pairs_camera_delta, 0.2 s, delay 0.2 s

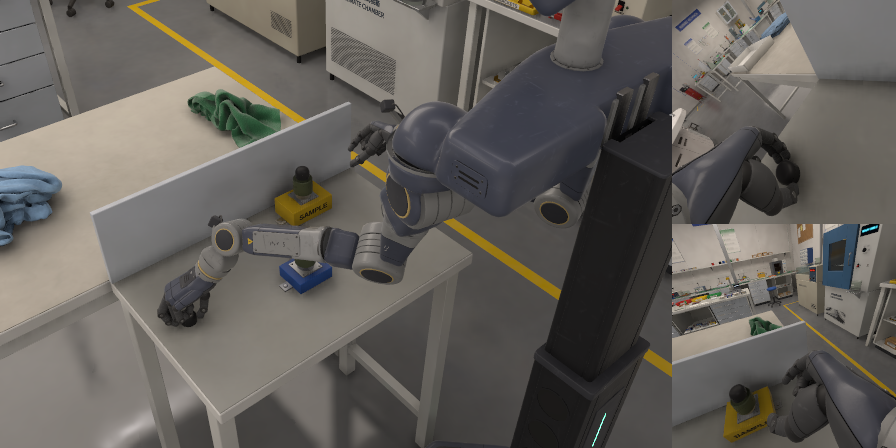R 41 -164 1663, -72 56 41, -6 -64 76, 29, tips 15 16 124, 15 77 125, 7 44 74, -10 40 66, -22 39 59. L -309 192 1484, 0 76 65, 97 -16 19, 36, tips 16 -24 123, 23 -74 125, 6 -75 125, -10 -40 65, -21 -39 59. Base. Camera 1119, 0 -76 -64

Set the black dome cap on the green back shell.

R: position x=+0 y=+0 z=+0 grip=+1 thumb thumb_x=+0 thumb_y=+0 thumb_z=+0 index index_x=+0 index_y=+0 index_z=+0 middle middle_x=+0 middle_y=+0 middle_z=+0 ring ring_x=+0 ring_y=+0 ring_z=+0 little little_x=+0 little_y=+0 little_z=+0 | L: position x=+0 y=+0 z=+0 grip=+10 thumb thumb_x=-1 thumb_y=+8 thumb_z=+1 index index_x=+1 index_y=-3 index_z=+0 middle middle_x=+0 middle_y=-2 middle_z=+1 ring ring_x=+0 ring_y=+0 ring_z=+1 little little_x=+0 little_y=+0 little_z=+1 | base forward=+0 left=+0 turn_left=+0.0
